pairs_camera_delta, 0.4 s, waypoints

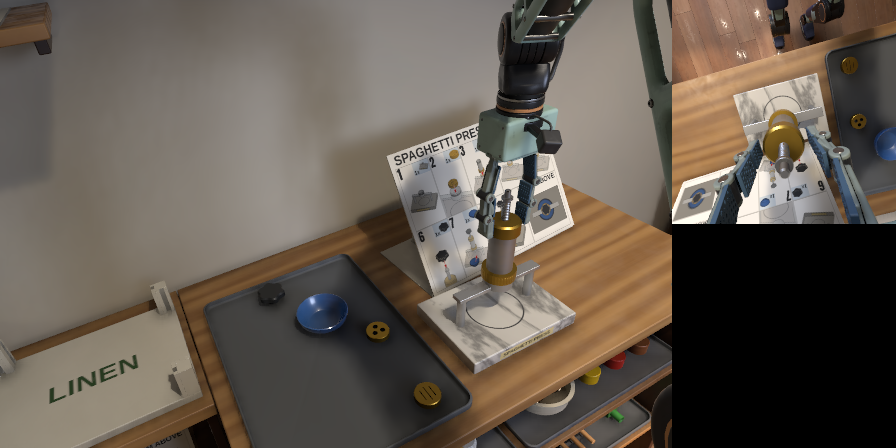R 275 -11 777, 8 83 54, -89 31 -34, 65. Base. Camera 679, -10 -83 -55

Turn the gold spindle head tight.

position x=+0 y=+0 z=+0 rotation rx=-4.7 ry=-43.2 rz=-28.6 | base forward=+0 left=+0 turn_left=+0.0
